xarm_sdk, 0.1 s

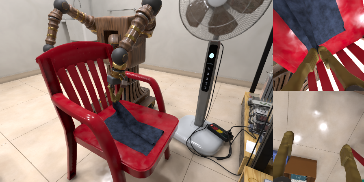R 475 -239 452, 0 0 -100, 0 100 0, 100. L 513 357 486, 9 -12 -99, 95 -27 12, 2. Camera 987 797 826, -75 -50 -42, -56 83 0
right.set_servo_cartesian([474.8, -238.9, 452.5, -180.0, -0.1, -180.0])
right.set_gripper_position(850)
left.set_servo_cartesian([513.3, 357.1, 486.0, 173.1, 5.1, 73.5])
left.set_gripper_position(15)

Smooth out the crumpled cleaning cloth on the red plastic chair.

right.set_servo_cartesian([474.9, -238.7, 452.6, -180.0, -0.1, -180.0])
left.set_servo_cartesian([540.8, 341.0, 457.7, 171.2, 4.3, 80.9])
left.set_gripper_position(0)
